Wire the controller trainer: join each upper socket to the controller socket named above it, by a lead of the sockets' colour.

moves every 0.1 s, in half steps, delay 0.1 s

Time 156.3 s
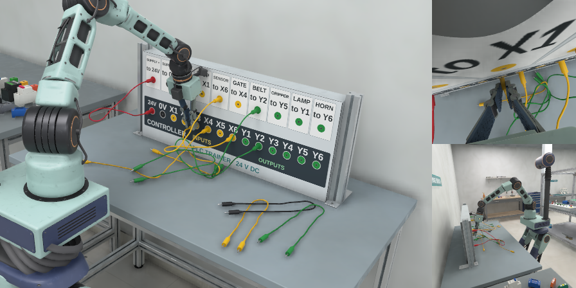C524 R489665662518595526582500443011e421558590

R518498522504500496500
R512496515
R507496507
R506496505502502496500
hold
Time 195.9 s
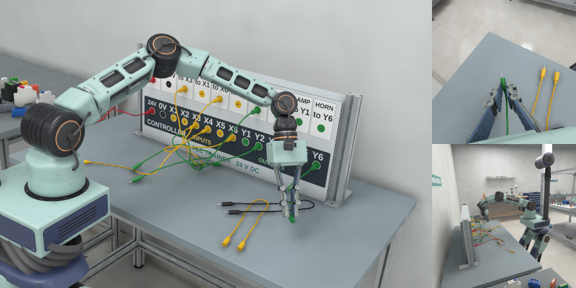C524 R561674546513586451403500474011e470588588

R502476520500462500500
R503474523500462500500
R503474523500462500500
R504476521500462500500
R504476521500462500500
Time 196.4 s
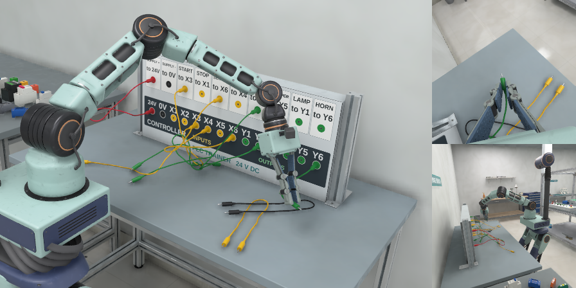C524 R562668552529586459419500442011e461576589

R503476523500462500500
R504478521500462500500
R504476521500460500500
R504476521502462500500
R503476523502462500500
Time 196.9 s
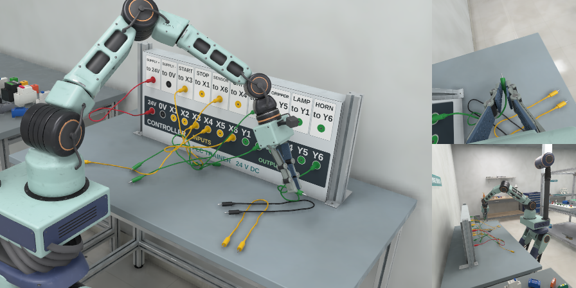C524 R563661558542586472445500417011e455563583

R506476521500462500500
R506476519500462500500
R506474521500460500500
R506476521502460500500
R508476521502462500500
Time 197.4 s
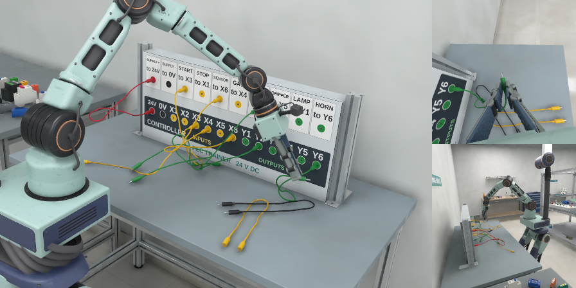C524 R565655564549586489478500402011e454551570

R508476519500462500500
R506476521500460500500
R508476521502460500500
R508476521502462500500
R508476521500462500500
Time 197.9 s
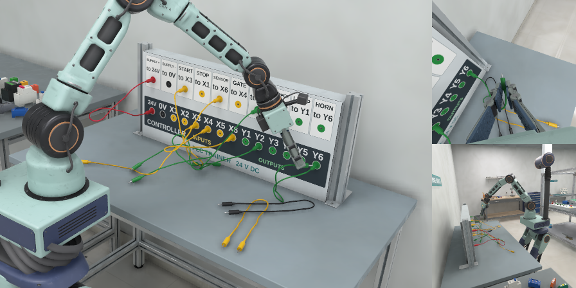C524 R567649569550586507514500401011e456544555

R507476523500462500500
R510476521502460500500
R510476521502460500500
R510476521502460500500
R511478523500460498500
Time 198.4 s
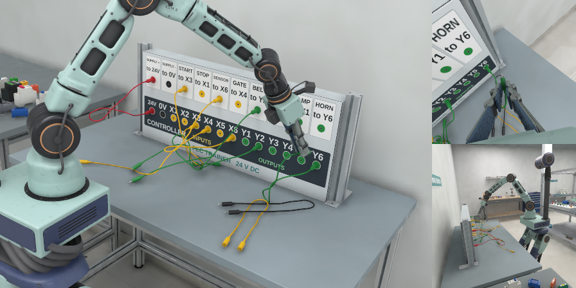C524 R569642575544586524548500412011e461542542

R511480523500460498500
R513480526502460500500
R517480528502462500500
R524482537500466500500
R532486552500474500500
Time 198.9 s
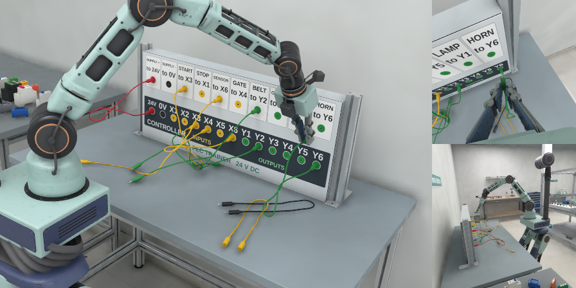C524 R573637582533586539576500435011e468545536

R532492552500486500500
R526496541
R515496524502500498500
R509498511
hold
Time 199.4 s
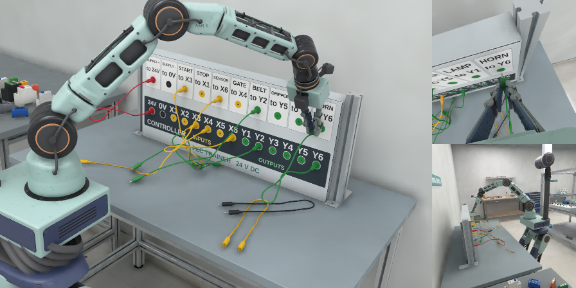C524 R579635592529586542582500443011e477553540

hold
hold
hold
hold
hold
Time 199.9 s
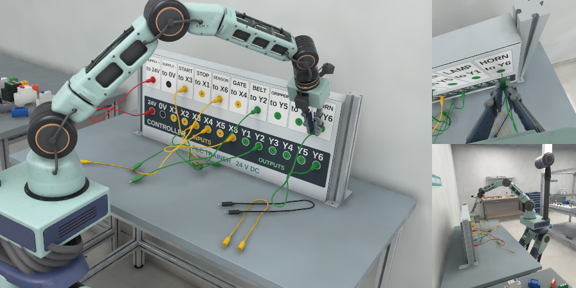C524 R579635592529586542582500443011e477554540

hold
hold
hold
hold
R498500498
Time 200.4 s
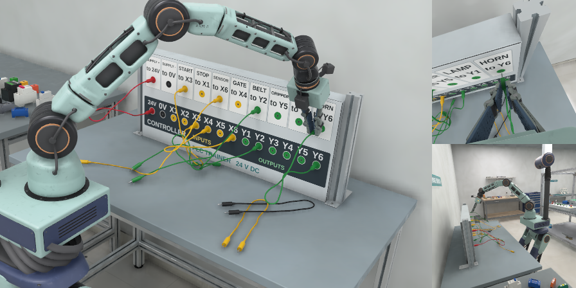C524 R579635592529586542582500442011e477553540

R500500500
R504500504
R507502511
R507502511
R505500509
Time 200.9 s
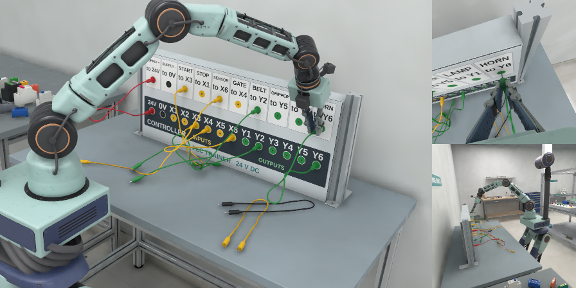C524 R580635594529586542582500443011e477554540

R507500509
R507500509
hold
R504498504500500498500
hold
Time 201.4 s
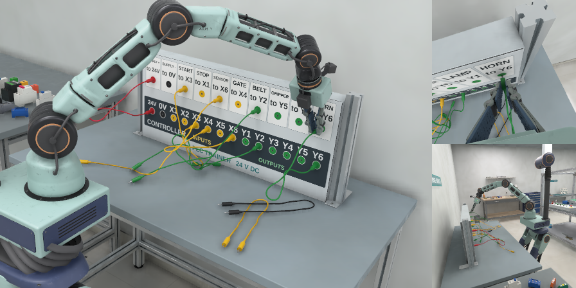C524 R581635595528587541582501443011e479556541

hold
R505498507
R509498511
R510500515
R514500518
R514500520
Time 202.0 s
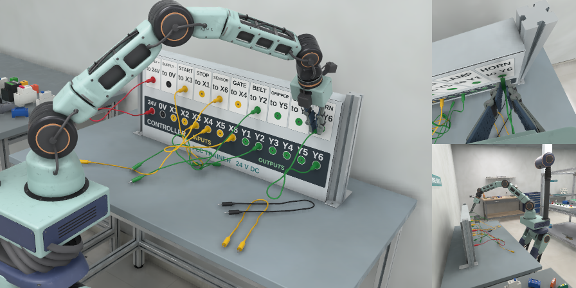C524 R582635596528587541582500443011e479557542

R516500522
R515500524
R515500524502500496500
R512500521
R507500513504500498500
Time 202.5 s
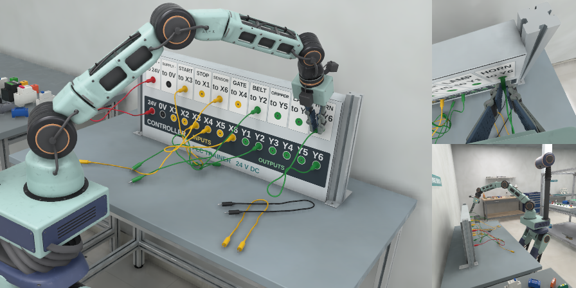C524 R582635596527588540582500443011e481559544

R501500506
R499498506502500498500
R499498506
hold
hold
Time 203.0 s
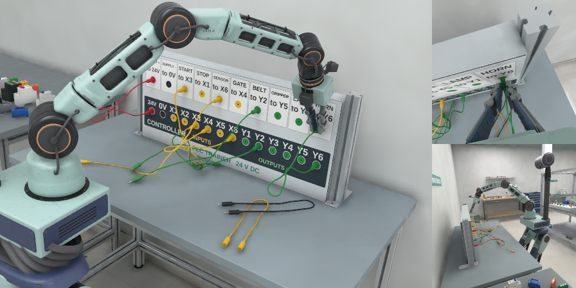C524 R582635597527587540582500443011e480558543

R500500500500500500500
hold
hold
hold
R500500500500500500516
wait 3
R498498500
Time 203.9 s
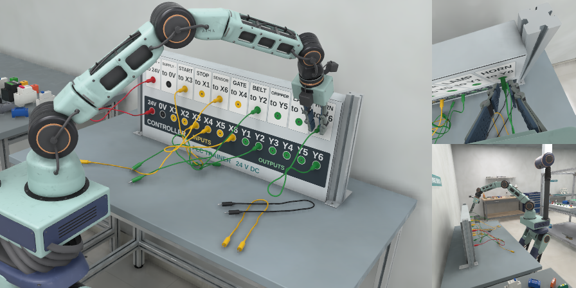C524 R582635597527587540582500443028e480558543

R493482493502500500500
R485462486502498498500
R470452478500488500500
R455456475498474502500
R454478479496466502500
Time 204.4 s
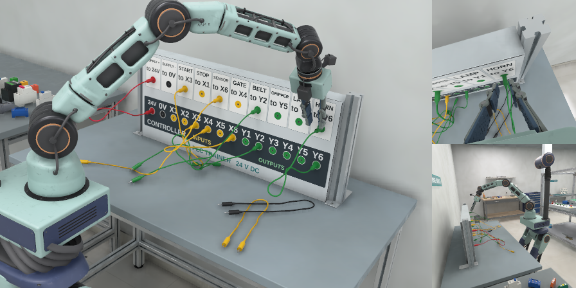C524 R579628594526587542584500446027e477554540

R457498487496462502500
R460514497496462504500
R462518498496462504500
R462520498498462502500
R462522496498460500500
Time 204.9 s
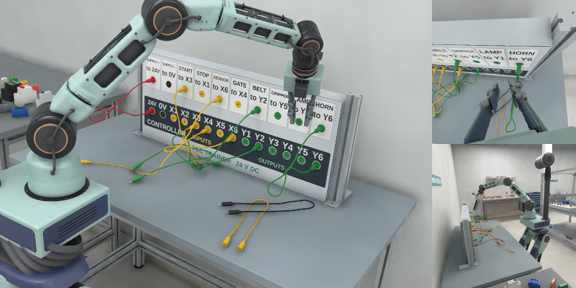C524 R567628591510589544597500477027e476552535

R464524498498460500500
R464524500498462502500
R464524498500462502500
R464522498500462500500
R464526498500462500500
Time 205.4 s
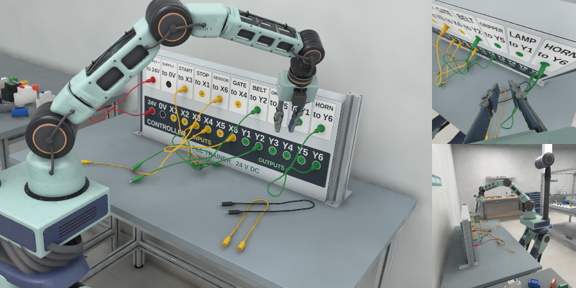C524 R557634590494590544599500513027e479554533

R464526500500462500500
R466526498500462500500
R466526498500462500500
R466528500500462502500
R466528500500462502500
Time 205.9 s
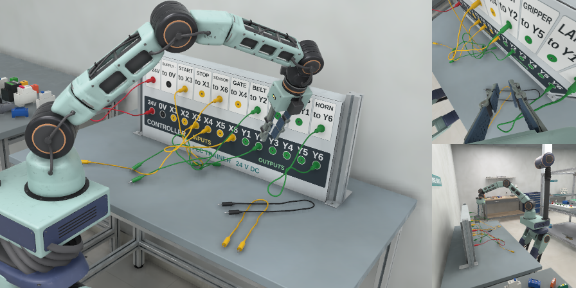C524 R548641590479590539588500548027e482557533

R466528500500460500500
R466528498500460500500
R468528498500462500500
R468532498500462500500
R468534496502462502500
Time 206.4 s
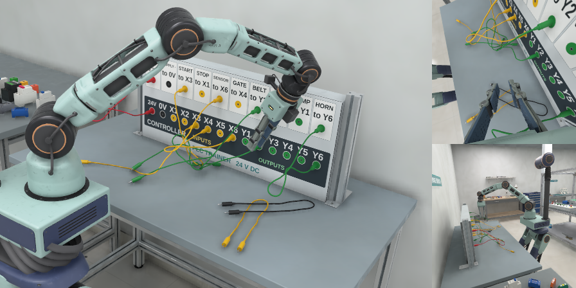C524 R539648589466590529565500576028e485561535

R472534497502462502500
R476534497502462502500
R476536495502462502500
R479540494500462504500
R483540492500462504500
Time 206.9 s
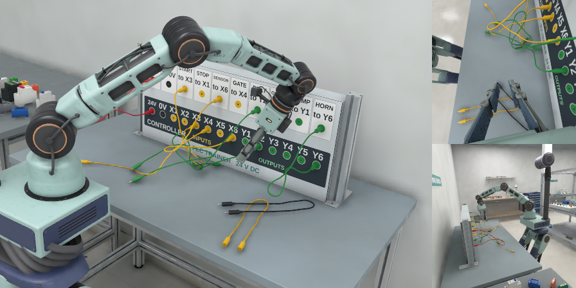C524 R531658588456589516534500594027e488567538

R485542494502462504500
R487542492502462504500
R489546491500462504500
R489552491500464502500
R487562490500474502500
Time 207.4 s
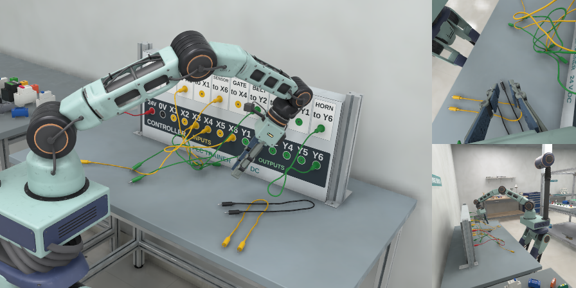C524 R527669586450587499499500600027e493576543

R485570490500482502500
R487562494500490500500
R490542497
R494520499
R498508500
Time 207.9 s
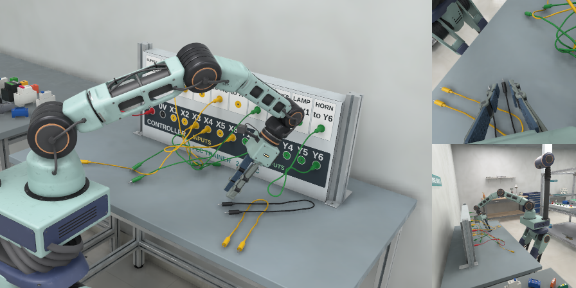C524 R524685584450586491483500599027e495583546

R500502500
hold
hold
R506502497500502498500
R513506495
R511512495
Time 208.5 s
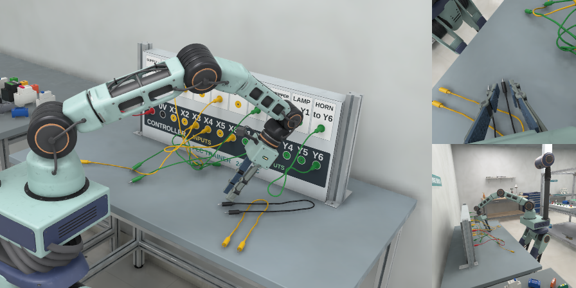C524 R524686584450586492484500599027e496583546

R504520498500502500500
R500522500
R500520500
R500516502
R500510502
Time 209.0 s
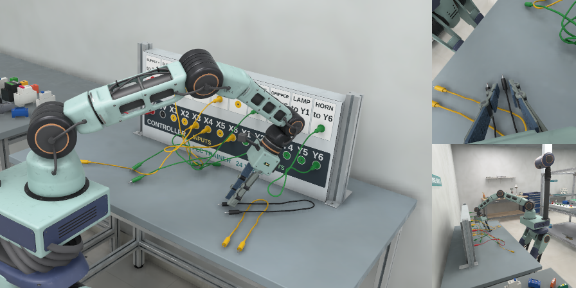C524 R526691584450586492485500599027e497586546

R500504500
hold
hold
R500502500
R500508500
R500512500
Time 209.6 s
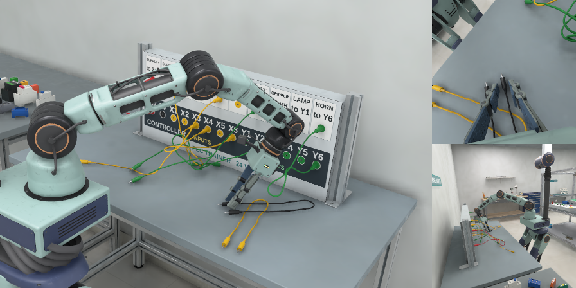C524 R526692584451587492485500599027e497587546

R500500500
hold
hold
hold
hold
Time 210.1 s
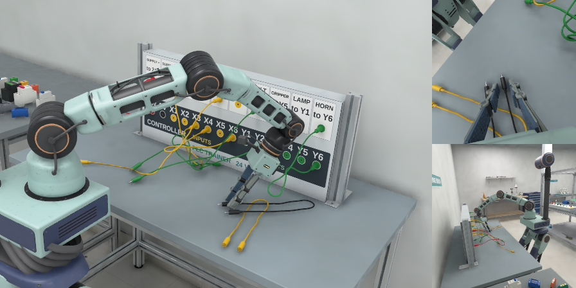C524 R526692584451587492485500599027e497587546

hold
R500490500
R500480500
R500476500
R500480500
R500486500
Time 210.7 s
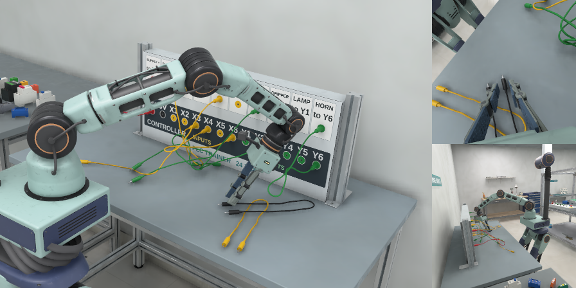C524 R526688584451587492485500599028e497585546

hold
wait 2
R498500502
R494504501500498500500
R492506501
R494508499502498500500
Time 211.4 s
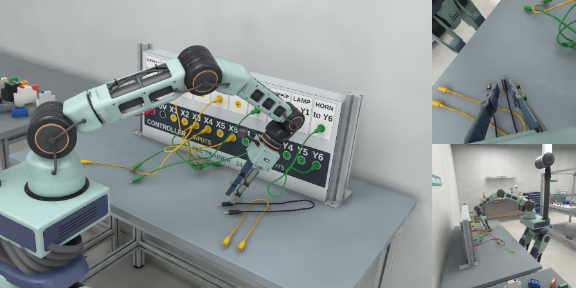C524 R525687584451587492485500599028e496584546

R496510500
R498512500500500500500
R500512500
R502512500
R500512500
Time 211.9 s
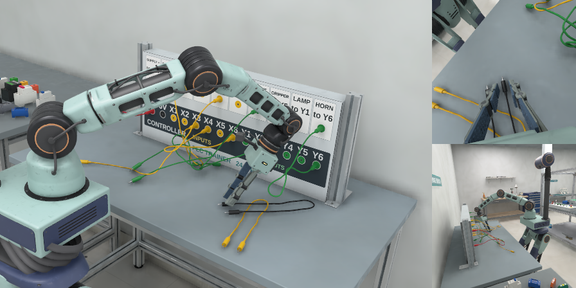C524 R524690584451587492484500599027e496585546

R500512500
R500510500
R500510500
R500500500
hold
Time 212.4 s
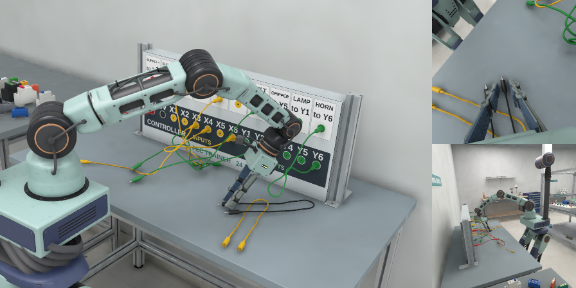C524 R524692584451587492484500599027e497586546

hold
hold
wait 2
R502498500
hold
R504500500
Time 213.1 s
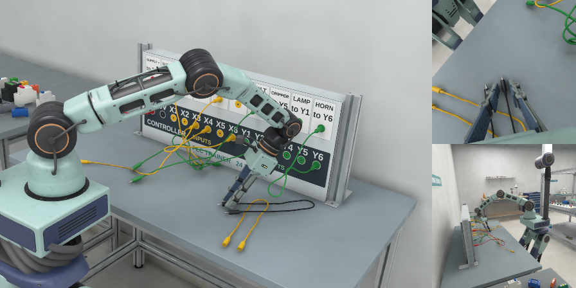C524 R524692584451587492484500599027e497586546

hold
R502502498
hold
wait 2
R500500500500500500473
hold
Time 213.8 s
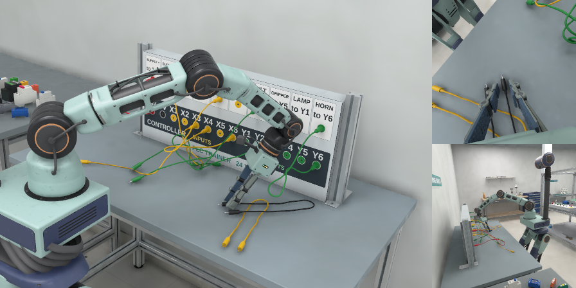C524 R525692584451587492484500599028e497587546

hold
hold
hold
hold
hold
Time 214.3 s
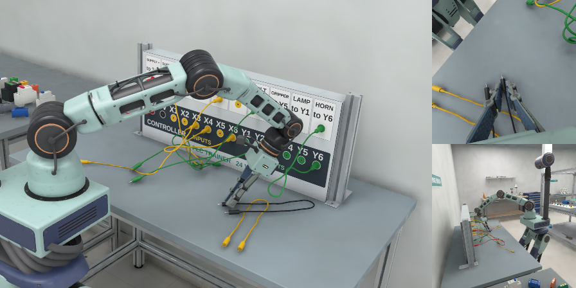C524 R525692584451587492484500599012e497587546

hold
R496488502
R488468503500502500500
R463454504500510500500
R433452508500520500500
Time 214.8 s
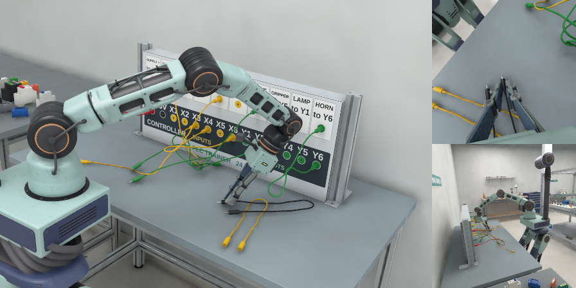C524 R524689584451587493485500599011e496584545

R406460509500530500500
R394476508500534502500
R389488505500536502500
R391494502500536502500
R389496503500534502500
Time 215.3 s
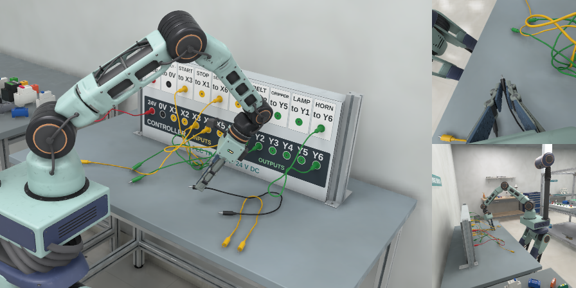C524 R499681586451587506511499599011e485561537

R389498505500534502500
R388498513498532502500
R393496522498530500500
R393494534500530500500
R399492541500528500500
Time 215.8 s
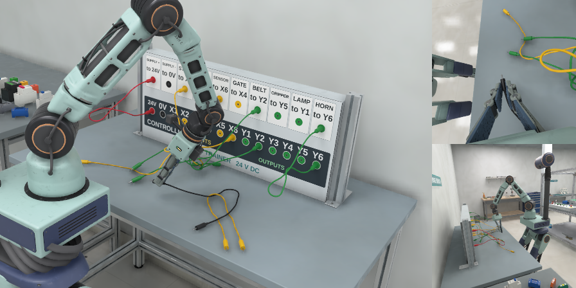C524 R469680589455587520541500591011e471547534

R404490549498528500500
R407488560498530500500
R416482567500534498500
R428478570500536498500
R444476570500538500500
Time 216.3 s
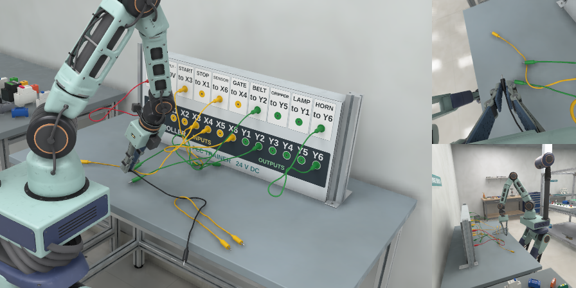C524 R444677603465588531566500575011e458539538

R458474572500540502500
R470472567500538500500
R480472566500538500500
R489474563502538500500
R495474562502540500500
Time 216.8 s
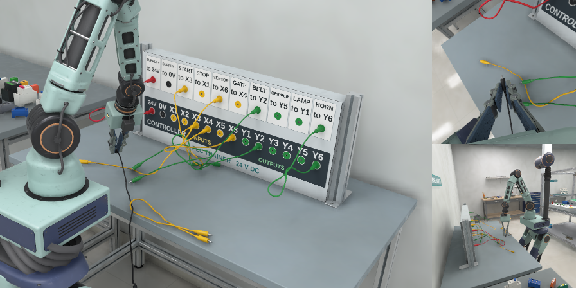C524 R432670621478589540588500548011e445535544

R500478556500538500500
R506480555500538500500
R510482553502538500500
R512484552502540500500
R514486550502540498500
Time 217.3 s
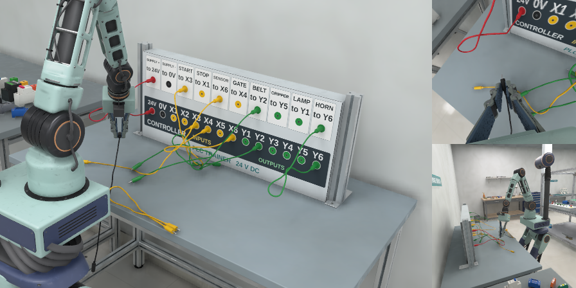C524 R433664637493588546599501513011e430533551

R516488550502538498500
R520490551502540498500e439512537
R524494551502540500500e439516541
R528498552502540500500e432524547
R530500556502540498500e428532552
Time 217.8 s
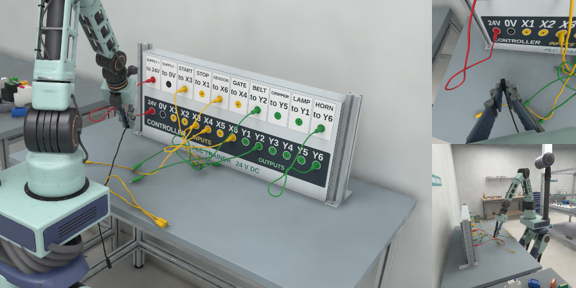C524 R438661651511588547597500477011e414535560

R537502565502538496500e431542561
R544508575504538496500e438556571
R545516580504530498500e459560574
R544518575502518498500e488556567
R539514561502508500500e508542551
